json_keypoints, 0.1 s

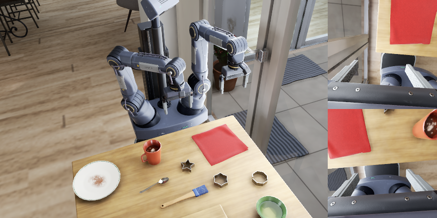R 375 -35 183, 0 0 -100, 0 -100 0, 110. L 371 247 211, 0 0 -100, 0 -100 0, 110. Camera 1352 -339 1064, -74 18 -65, 30 95 -8
{"right": {"points": [375.6, -35.1, 302.8, 375.4, 29.9, 182.8, 375.4, -100.1, 182.8]}, "left": {"points": [371.5, 246.6, 331.5, 371.3, 181.5, 211.5, 371.4, 311.5, 211.4]}}

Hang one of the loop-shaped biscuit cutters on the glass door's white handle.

{"right": {"points": [375.2, -35.4, 283.4, 375.1, 29.6, 163.4, 375.1, -100.4, 163.4]}, "left": {"points": [371.3, 246.6, 311.9, 371.2, 181.5, 191.9, 371.3, 311.5, 191.8]}}
